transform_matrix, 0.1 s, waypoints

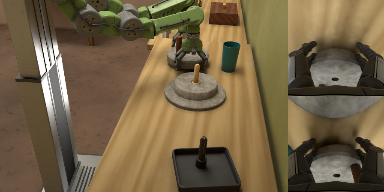R 574 111 966, -1 9 -100, -100 -9 0, 102, tips 19 -59 147, 18 59 147, -18 65 145, -18 -65 146. L 556 317 967, 0 -9 -100, 100 8 0, 101, tips 18 59 146, 18 -58 147, -18 -65 146, -18 65 146. Base. Camera 483 -1227 1646, -8 84 -54, 100 9 -1
right matrix: 0.088 -0.996 -0.005 0.574 -0.992 -0.088 0.090 0.111 -0.090 -0.003 -0.996 0.966; gripper: 0.102; thumb: 0.019 -0.059 0.147; index: 0.018 0.059 0.147; middle: -0.018 0.065 0.145; ring: -0.018 -0.065 0.146
left matrix: -0.081 0.997 0.003 0.556 0.992 0.081 -0.093 0.317 -0.093 -0.005 -0.996 0.967; gripper: 0.101; thumb: 0.018 0.059 0.146; index: 0.018 -0.058 0.147; middle: -0.018 -0.065 0.146; ring: -0.018 0.065 0.146
base: 0.000 0.000 0.000

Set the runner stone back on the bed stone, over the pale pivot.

right matrix: 0.094 -0.996 -0.006 0.572 -0.989 -0.094 0.115 0.128 -0.115 -0.005 -0.993 0.988; middle: -0.018 0.019 0.144; ring: -0.018 -0.021 0.145
left matrix: -0.072 0.997 0.019 0.560 0.989 0.074 -0.125 0.301 -0.126 0.010 -0.992 0.981; index: 0.018 -0.059 0.147; middle: -0.018 -0.023 0.145; ring: -0.018 0.019 0.145
